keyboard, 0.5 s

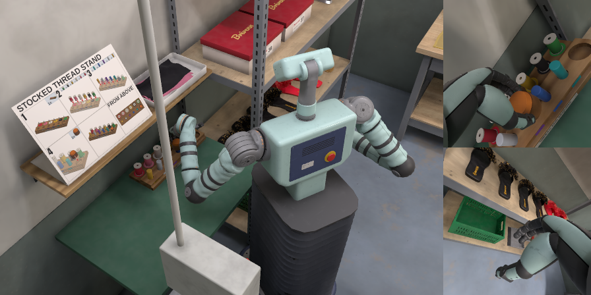R 452 1534 1512, 0 100 0, -44 0 90, 55, tips 13 5 105, 18 73 105, 3 73 106. L -230 1416 1456, 0 100 -1, 69 -1 -72, 39, tips 13 -14 104, 18 -65 105, 3 -66 106. Base. Camera 1544, -2 71 71, 100 2 0

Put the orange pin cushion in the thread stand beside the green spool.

L> d39 f1 w69 e15 x15
